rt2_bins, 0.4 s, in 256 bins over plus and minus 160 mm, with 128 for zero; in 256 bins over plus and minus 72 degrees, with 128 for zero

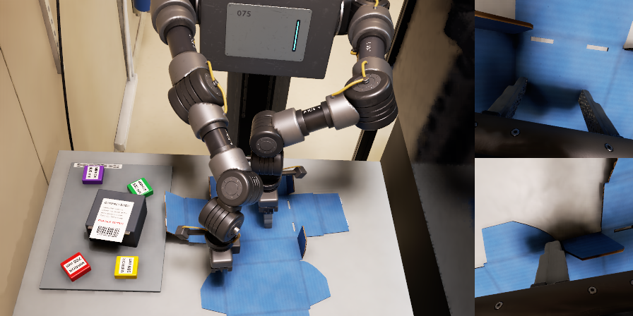R 665 -75 30, -4 -1 -100, -98 -17 4, 0. L 487 38 16, -1 9 -100, 100 9 0, 75. Base. Camera 1313 -53 1191, -65 0 -76, -6 100 5

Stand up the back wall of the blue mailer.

0 123 127 137 129 127 128 254 128 128 128 128 128 128 80 128 128 128
